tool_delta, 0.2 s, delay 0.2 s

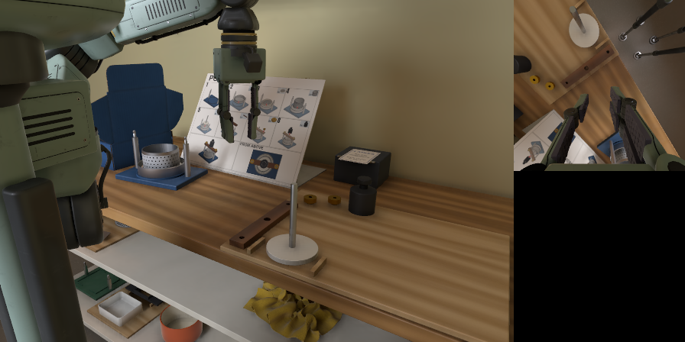R -33 155 684, -1 100 0, -94 -1 -35, 36. Base. Camera 356, 0 33 94, 100 0 0

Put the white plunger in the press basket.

R598469505500500497500 B500500500
